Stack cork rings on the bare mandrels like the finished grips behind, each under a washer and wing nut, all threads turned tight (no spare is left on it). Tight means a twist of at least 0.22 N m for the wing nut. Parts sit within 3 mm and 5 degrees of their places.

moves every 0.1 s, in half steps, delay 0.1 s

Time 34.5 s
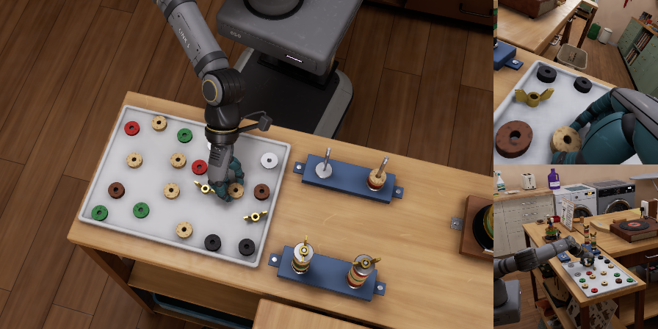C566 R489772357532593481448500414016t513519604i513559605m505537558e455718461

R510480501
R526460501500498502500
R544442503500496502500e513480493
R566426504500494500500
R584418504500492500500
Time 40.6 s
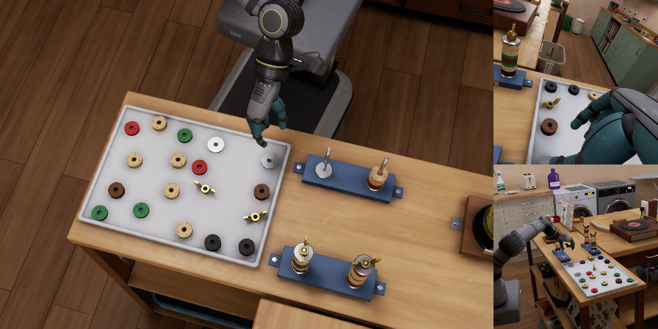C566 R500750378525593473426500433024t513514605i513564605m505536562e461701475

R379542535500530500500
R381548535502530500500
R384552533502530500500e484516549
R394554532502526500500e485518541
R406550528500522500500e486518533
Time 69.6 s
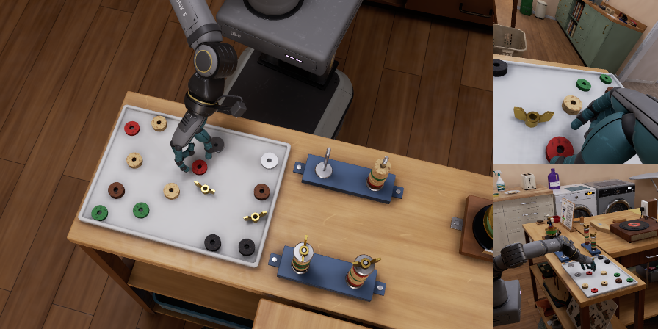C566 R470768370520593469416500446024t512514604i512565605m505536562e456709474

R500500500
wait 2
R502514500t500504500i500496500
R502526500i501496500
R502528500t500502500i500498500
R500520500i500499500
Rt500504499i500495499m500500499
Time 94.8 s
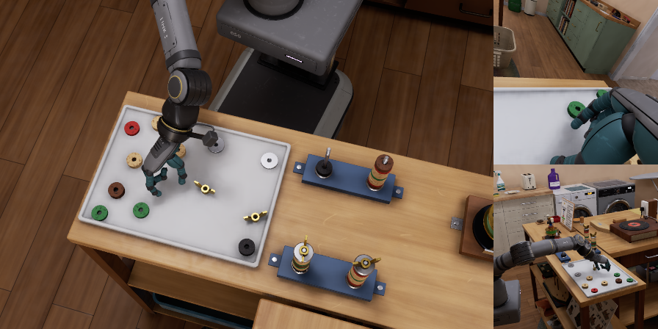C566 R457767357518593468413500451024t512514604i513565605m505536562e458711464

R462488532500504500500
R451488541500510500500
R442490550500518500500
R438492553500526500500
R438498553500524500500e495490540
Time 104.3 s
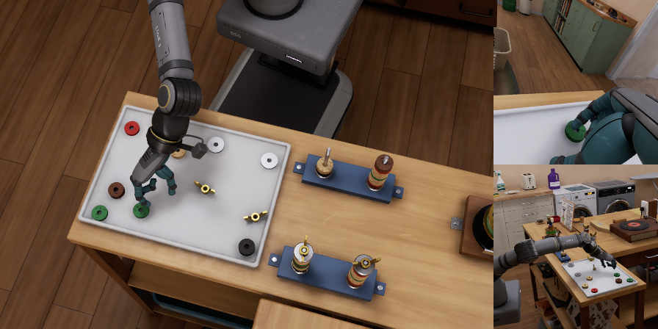C566 R449766349517593467410500456024t512514605i512565605m505537562e460713457

R449516486
R473508493500502502500
hold
hold
R500498500
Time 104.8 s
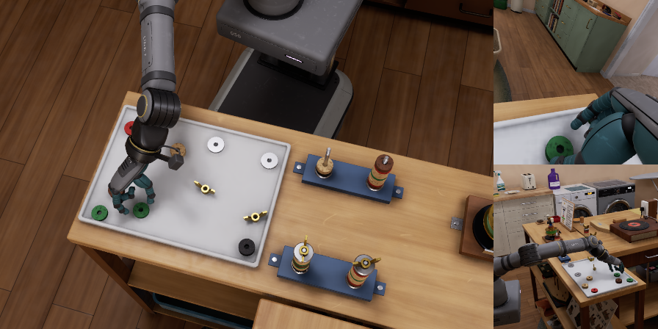C566 R442768347515593466409500458024t512514605i512565605m505537562e460716454

hold
R500502500t500503500i500497500e496508502
R502512500t500504500i500496500
R502524500500498498500t501506499i501494499m500500497
R502524500t500504500i500496500m500499500
R500518502i500497500m500499500
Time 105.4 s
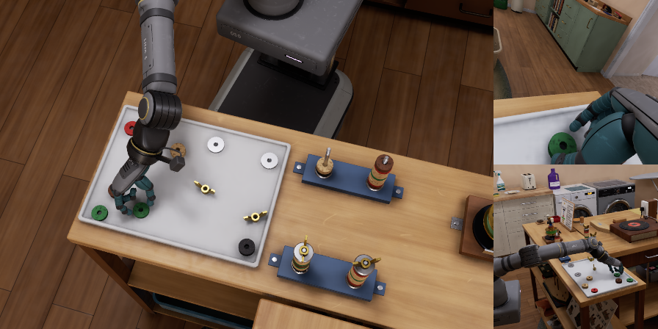C566 R443771347516593467410500457016t513519604i513559605m505536561e459718454

Rt500504499i500496499m500500499
Rt500503499m500500497
Rt500505499i500495499
Rm500500497
hold
Ri501495499
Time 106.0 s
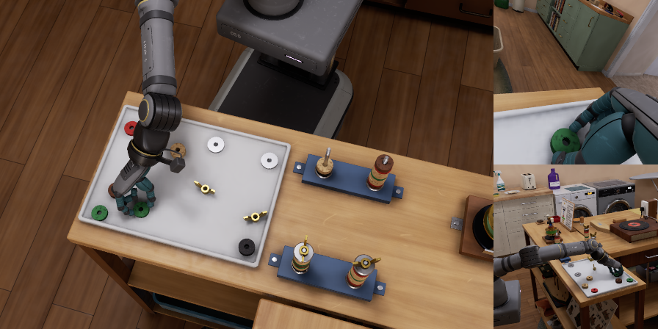C566 R443772347516593467410500457016t513519604i512559605m505536558e459718454

R504492500m500501498
R512484503t500505499
R531468508
R553456512
R579446517
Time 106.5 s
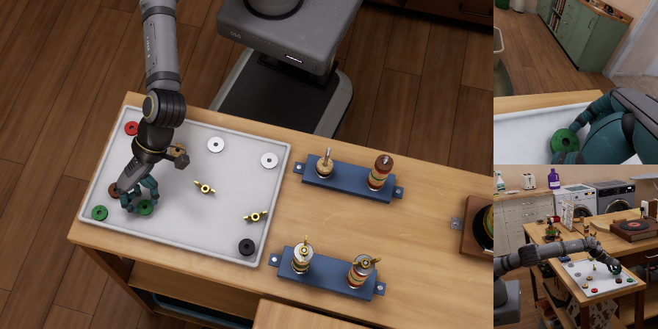C566 R447767348516593466410500457016t513519604i513558605m505537556e460715456

R596442521e520454514
R608444524e523454513
R612448527e527456511
R614452527e532456506
R614454527500498500500e534462504
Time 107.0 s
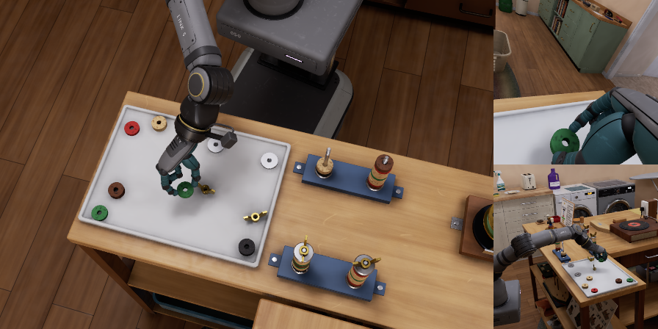C566 R471755354516593466410500457016t513519604i513558605m505537556e466704458

R612458527500486500500e527468507
R610462527502474500500e519476512
R608464524502464500500e511482513
R610466525500460500500e505488511
R610468523500456498500
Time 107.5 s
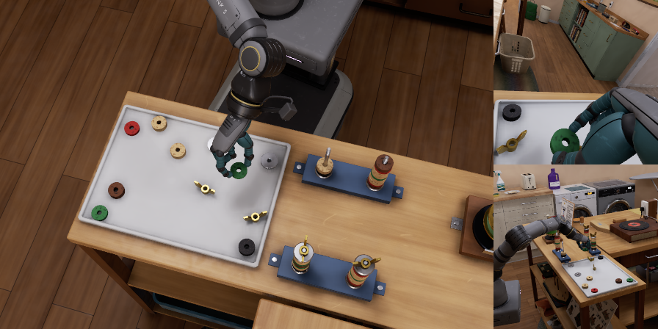C566 R499746360522593471422499438016t513519604i513558605m505537556e470698461

R610470525500456498500
R610474525500456498500
R610476525500458500500
R602484522500464500500e510502483
R592490521500472500500e512504479
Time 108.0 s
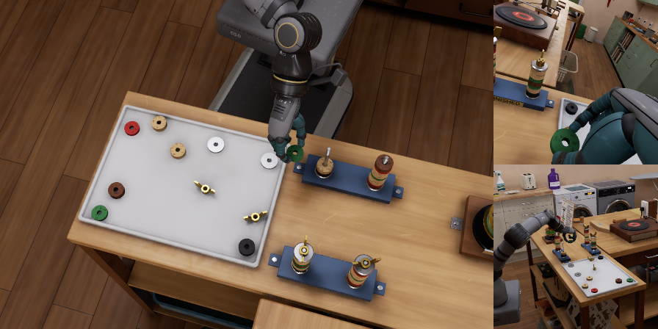C566 R524741365530593479445499416016t513519604i513558605m505537556e472697460

R571498516500484498500
R551502512500492498500
R527502507
hold
R500500500
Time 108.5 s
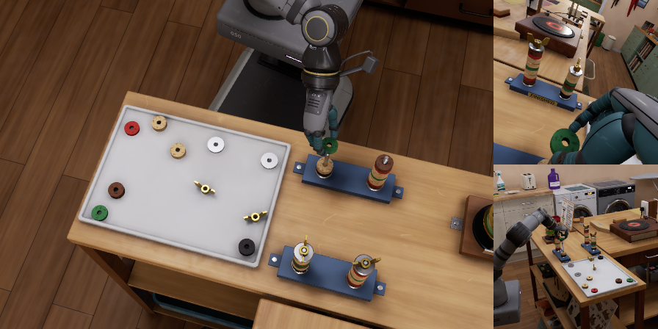C566 R533741367532593481450500414016t513519604i513558605m505537556e475697457

hold
hold
R498504498504500498500
R496510496508500497500
R496518496
R498524498
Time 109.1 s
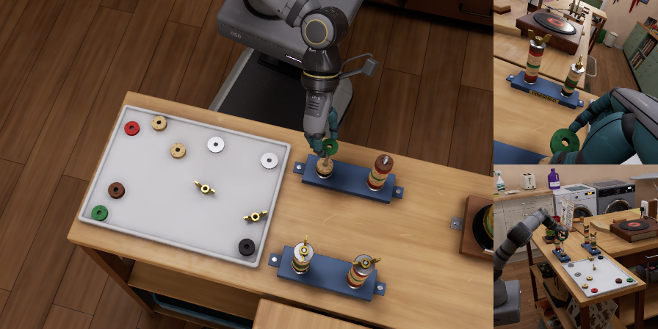C566 R533743367533593484450503414016t513519604i513558605m505537556e475698456

R500540500
R498558500
R498570500e494514485
R498574502
R500560502t500499500i500500501m500500501
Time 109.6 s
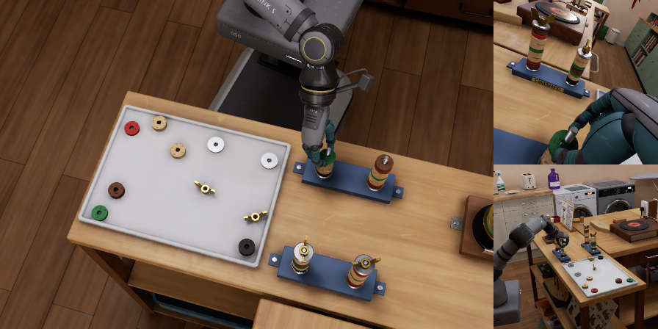C566 R533756367533593484450504414012t513523604i513556604m505537556e474700453

R500542502t500494501i500505501m500499504
R500522502t500491501i500508501m500499506
Rt500491501i500508500m500500505
R498502500t500493500m500500503
Rt500497500
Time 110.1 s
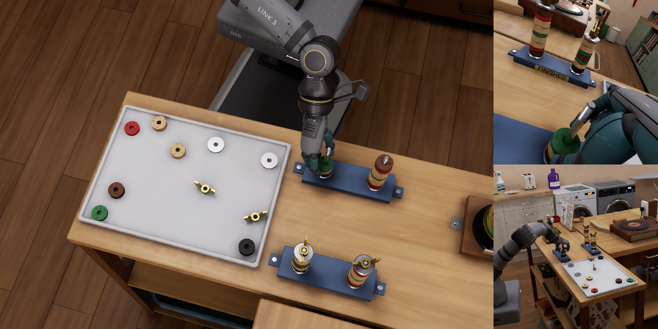C566 R533761367533593484450504414025t513514605i513565605m505537562e474701452

Rt500499500
R496498500
R481498504
R461496506500502500500
R437496505500506500500
R417498501500510500500t500501500e468504537
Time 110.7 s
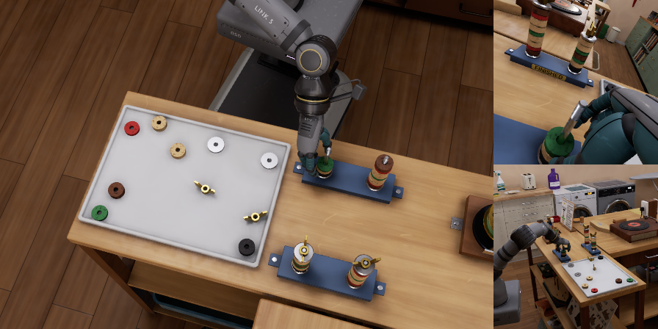C566 R529761368533593484449504414026t513513605i513566605m505536562e472700456

R398500496500518500500t500506500i500495500e467506539
R384502493500524502500t500501500i500499500e469506539
R376502492500526502500e474504537
R374502490500528502500e476504533
R373502487498528502500t500499500e481506528
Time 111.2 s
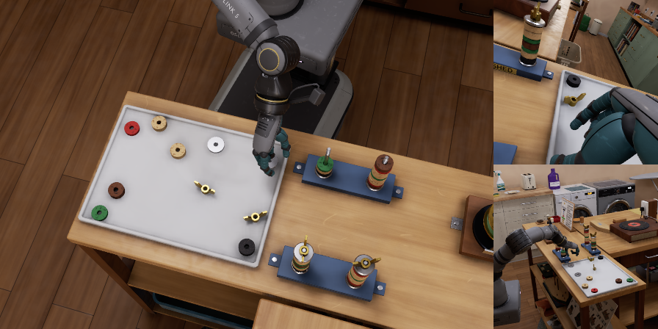C566 R502761366529593479435503424024t513514605i513565605m505536562e465702464

R375504488498528502500e483508522
R375504488500528502500e484510518
R375506486500528502500e485512510
R375506486500528502500e487514505
R377506486498528502500e488516501
